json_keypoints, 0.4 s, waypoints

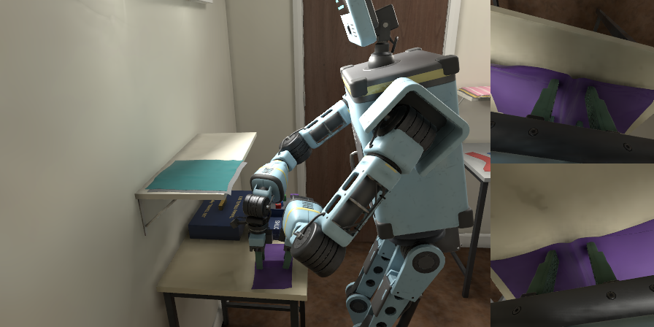R 405 86 14, 0 1 -100, -1 -100 -1, 41. L 317 80 15, 25 0 -97, 1 100 0, 39. Base. Camera 230 1091 751, 18 -92 -35, -98 -17 -8
{"right": {"points": [405.7, 84.5, 134.0, 405.6, 116.3, 14.3, 405.2, 55.0, 13.7]}, "left": {"points": [287.9, 80.2, 131.8, 317.6, 109.7, 15.6, 317.3, 51.1, 15.4]}, "base": [0.0, 0.0, 0.000]}

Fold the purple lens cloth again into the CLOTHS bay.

{"right": {"points": [405.6, 84.6, 132.1, 405.5, 116.3, 12.4, 405.2, 55.0, 11.9]}, "left": {"points": [287.8, 80.3, 129.8, 317.5, 112.1, 13.9, 317.2, 50.7, 13.2]}}
